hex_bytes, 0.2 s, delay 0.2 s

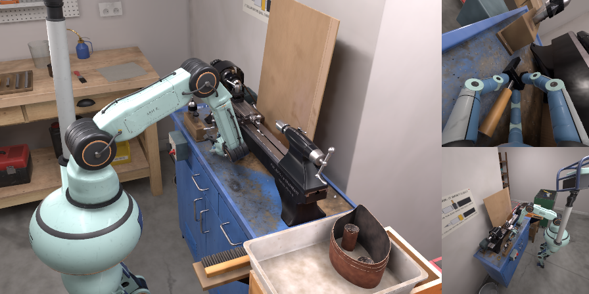R -3 883 1478, -24 40 88, 78 -46 42, 28, tips 0 -22 147, 19 11 146, -20 12 147. Base. Camera 1755, 0 52 85, 100 0 0

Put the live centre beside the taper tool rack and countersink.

7947C2671800800800CC98008008008008008008377F77F6800800800
